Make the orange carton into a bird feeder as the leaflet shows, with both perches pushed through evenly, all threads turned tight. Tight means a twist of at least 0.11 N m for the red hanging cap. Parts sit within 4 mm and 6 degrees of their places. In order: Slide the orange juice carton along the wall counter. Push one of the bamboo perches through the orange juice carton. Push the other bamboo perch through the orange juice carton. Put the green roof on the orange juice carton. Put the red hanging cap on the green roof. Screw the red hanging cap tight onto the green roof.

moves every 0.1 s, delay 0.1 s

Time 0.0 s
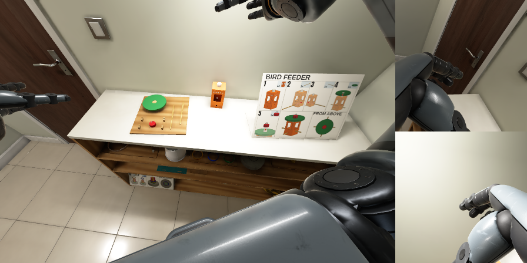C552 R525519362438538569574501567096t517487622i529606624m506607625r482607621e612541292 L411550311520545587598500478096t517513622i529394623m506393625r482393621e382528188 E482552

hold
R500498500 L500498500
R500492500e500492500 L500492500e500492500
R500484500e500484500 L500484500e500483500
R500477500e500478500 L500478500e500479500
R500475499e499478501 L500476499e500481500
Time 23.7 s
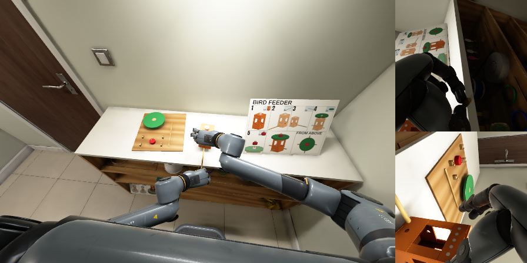C552 R510641347509571570401499514096t517491623i529602625m506603624r482603621e600598260 L504662308508582557402515492000t517465608i524448609m506455564r486457557e402608237 E507552

R507499487499504509500
R511501491499505511500
R514503493499506513500
R515503495499506515500
R515504495499506515500
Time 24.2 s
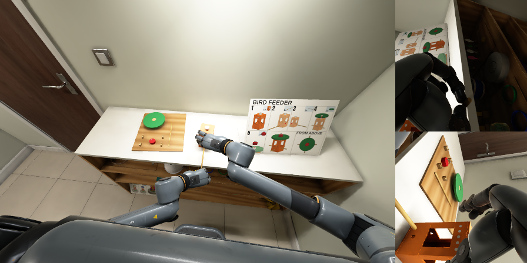C552 R515641341501573568404481522096t517491623i529602625m506603624r482603621e603602248 L504662308508582557402515492000t517465608i524448609m506455564r486457557e402608237 E507552

R515504495499507514500
R514504496499506513500
R514504496500506513500
R513504496500506512500 Lt502495498
R513504496499505512500
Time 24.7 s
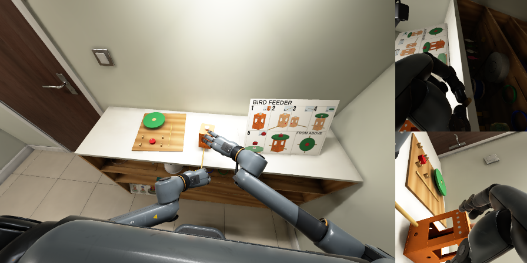C552 R523643339490573567416458534096t517491623i529602625m506603624r482603621e602607232 L504662308508582557402515492000t517465608i524448609m506455564r486457557e402608237 E507552

R513503497499505512500
R515504496499506514500
R516505495499507515500
R517505495499508516500
R518505494498508517500
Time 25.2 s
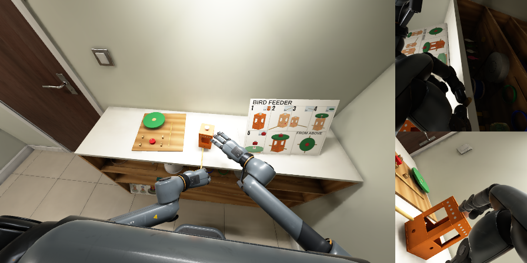C552 R530645337479571567434439543096t517491623i529602625m506603624r482603621e598610219 L504662308508582557402515492000t517465608i524448609m506455564r486457557e402608237 E507552

R517505494498507517500
R517505495499507516500
R516504496499507515500
R515504496499507514500
R514504496499506513500
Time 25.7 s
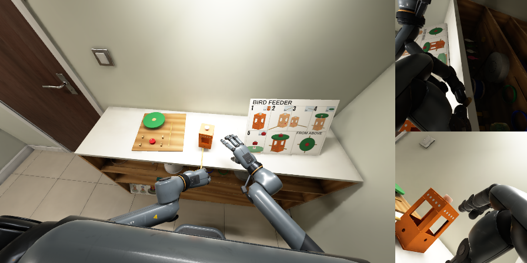C552 R539647334467564569462424553096t517491623i529602625m506603624r482603621e593612210 L504662308508582557402515492000t517465608i524448609m506455564r486457557e402608237 E507552

R509503497500504508500
hold
hold
hold
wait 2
R499499500
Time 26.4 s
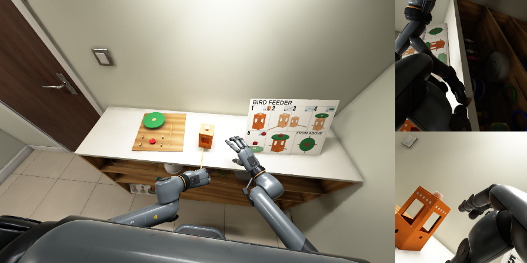C552 R542648333464561570472421554096t517491623i529602625m506603624r482603621e590612207 L504662308508582557402515492000t517465608i524448609m506455564r486457557e402608237 E507552

hold
hold
hold
L498503502501503500500
L495507503501505500500
L494508504501506500500
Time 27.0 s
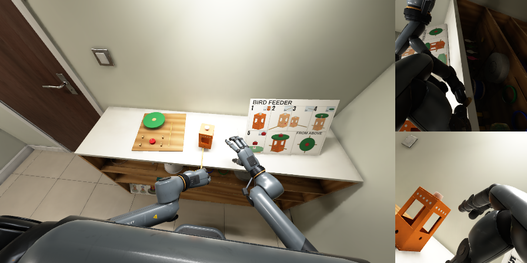C552 R542648333464561570472421554096t517491623i529602625m506603624r482603621e590612207 L504662308509581557401515494000t517465608i524448609m506455564r486457557e401607238 E507552

L494508504501506500500
L493509505501506500500
L494508504501506500500
L497504503
hold
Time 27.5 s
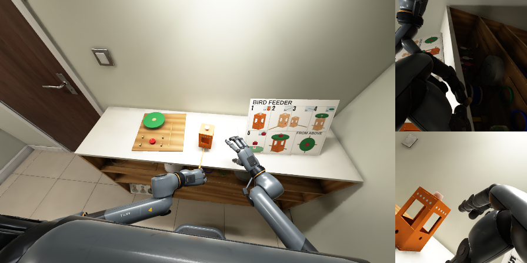C552 R542648333464561570472421554096t517491623i529602625m506603624r482603621e590612207 L501667310515580558401515505000t517465608i524448609m506455564r486457557e397604244 E507552

hold
L500500499
L500500500
L500500502
L501499505
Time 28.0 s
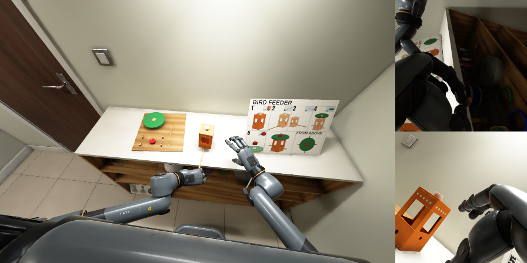C552 R542648333464561570472421554096t517491623i529602625m506603624r482603621e590612207 L501667311516580558401515506000t517465608i524448609m506455564r486457557e397603245 E507552

L502499506
L502500505
L501500505
L501500506
L501500506
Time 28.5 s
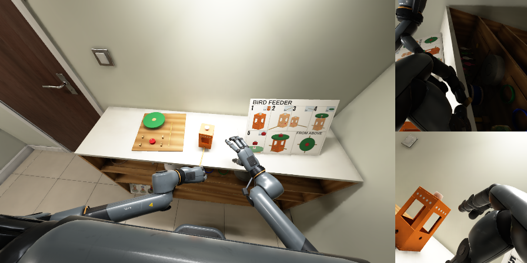C552 R542648333464561570472421554096t517491623i529602625m506603624r482603621e590612207 L501667314516580557401515505000t517465608i524448609m506455564r486457557e398603248 E507552

L501500506
L502500506
L502499505
hold
hold
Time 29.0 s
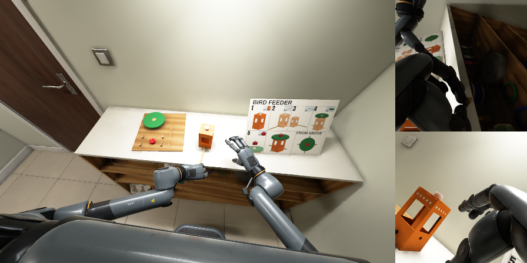C552 R542648333464561570472421554096t517491623i529602625m506603624r482603621e590612207 L502667316516580557401515505000t517465608i524448609m506455564r486457557e398603251 E507552

L500500500
hold
L500500502
L502500509
L504500516
L505500520
L505500521
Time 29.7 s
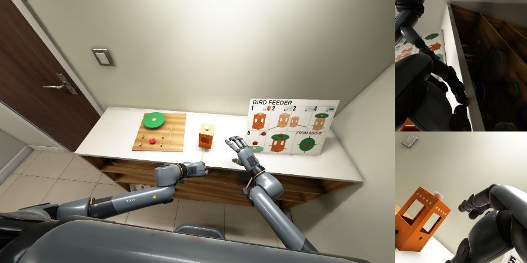C552 R542648333464561570472421554096t517491623i529602625m506603624r482603621e590612207 L503667320515580558401515505000t517465608i524448609m506455564r486457557e399603254 E507552

L505500519
L504500518
L503500514
L502500511
L502499509
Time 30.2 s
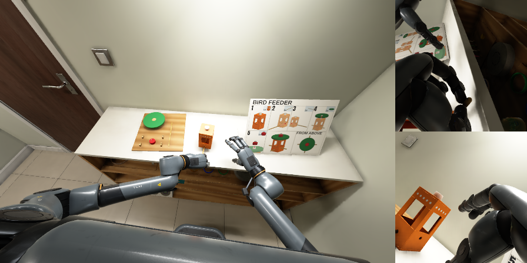C552 R542648333464561570472421554096t517491623i529602625m506603624r482603621e590612207 L505667330515580558401515505000t517465608i524448609m506455564r486457557e402603263 E507552

L502499508
L502500505
hold
hold
hold
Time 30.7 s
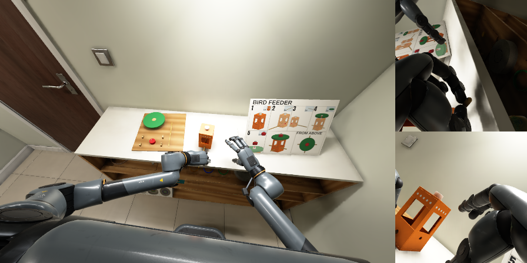C552 R542648333464561570472421554096t517491623i529602625m506603624r482603621e590612207 L506667334515580557401515505000t517465608i524448609m506455564r486457557e404602266 E507552

L502500509
L504500518
L505500521
L505500519
L504499516
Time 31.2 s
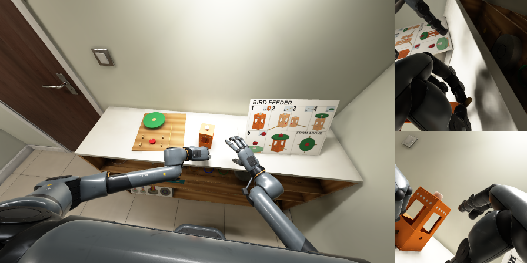C552 R542648333464561570472421554096t517491623i529602625m506603624r482603621e590612206 L508667341515580558401515505000t517465608i524448609m506455564r486457557e406601271 E507552

L502499511
L501499506
hold
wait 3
L500499501
L501499503
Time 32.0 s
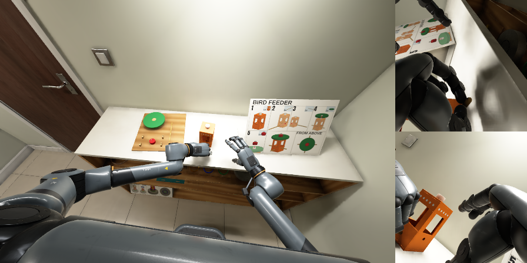C552 R542648333464561570472421554096t517491623i529602625m506603624r482603621e590612207 L509667345515580558401515505000t517465608i524448609m506455564r486457557e408600276 E507552

L502500505
L502500506
L501500506t500495497
hold
hold
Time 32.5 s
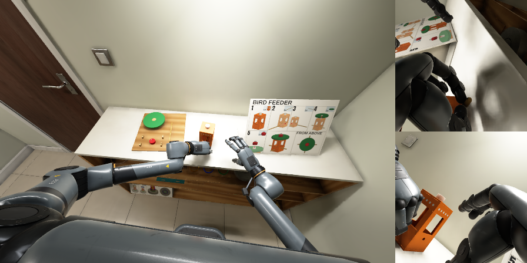C552 R542648333464561570472421554096t517491623i529602625m506603624r482603621e590612207 L509667348515580558401515505000t517465608i524448609m506455564r486457557e409600278 E507552

hold
Lt500497499i500502499
Lt500500501i500501500
Lt500501500i500499500
Lt500502500i500498500
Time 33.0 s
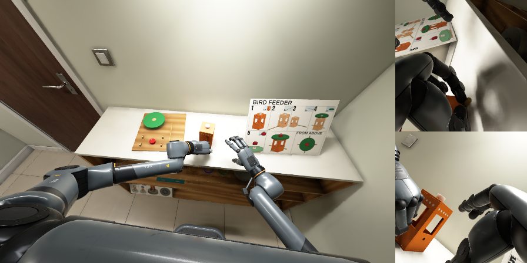C552 R542648333464561570472421554096t517491623i529602625m506603624r482603621e590612207 L509667348515580558401515505000t517465608i524448609m506455564r486457557e409599278 E507552

Lt500503500i500497500
Lt501506500i501491500m500501504r500501504
Lt500508500i501488500m500500506r500502506
Lt500505500m500500506r500502507
Lm500500506r500501505
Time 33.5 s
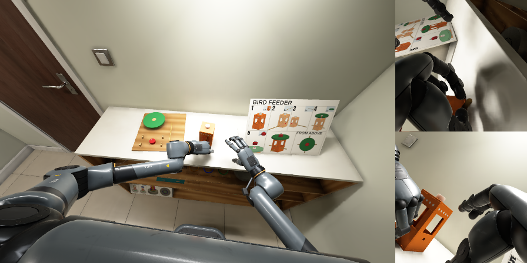C552 R542648333464561570472421554096t517491623i529602625m506603624r482603621e590612207 L509667348515580558401515505007t517471608i525439609m506456568r487459560e409599278 E507552

Lr500500504
Lm500500503
hold
Lm500500501
hold
L499498495
L497496486
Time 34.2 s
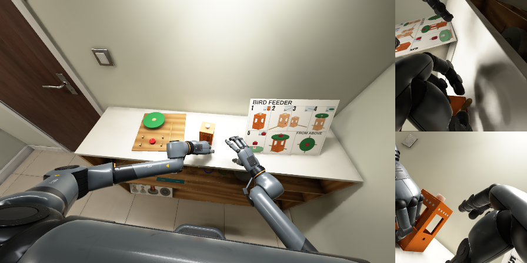C552 R542648333464561570472421554096t517491623i529602625m506603624r482603621e590612207 L509667348515580558401515505012t517474608i526434609m506456574r487459566e409599278 E507552

L494491479
L493486477
L493481478
L492476480
L487476487499498499500
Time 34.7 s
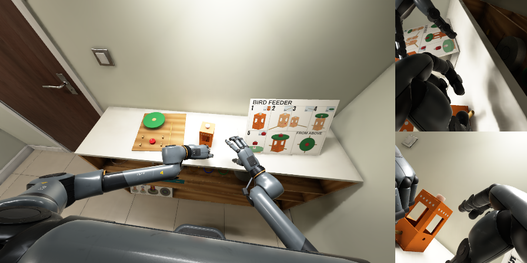C552 R542648333464561570472421554096t517491623i529602625m506603624r482603621e590612207 L507661338516580558401515505012t517474608i526434609m506456575r487459566e402598271 E507552

L479483498499497499500
L471491512499495499500
L462498523499493499500
L457502530499492499500
L458504531499493499500
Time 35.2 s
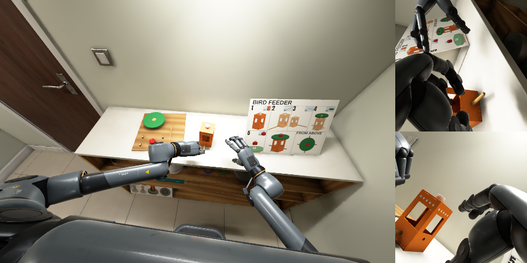C552 R542648333464561570472421554096t517491623i529602625m506603624r482603621e590612207 L493653339513581557401517498012t517474608i526434609m506456575r487459566e393591267 E507552

L459505530499493499500
L460504530500493499500
L462506528500493500500
L464509526500494500500
L469512523500495499500
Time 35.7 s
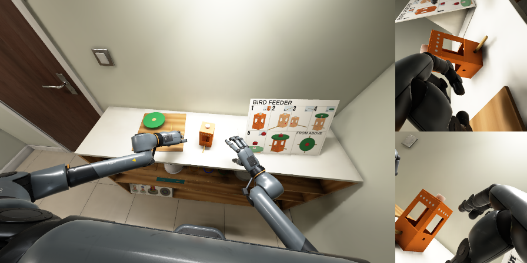C552 R542648333464561570472421554096t517491623i529602625m506603624r482603621e590612207 L471656355506582558403518484012t517474608i526434609m506456575r487459566e389585267 E507552

L471515521500496499500
L479513515499497500500
L490507507
hold
hold
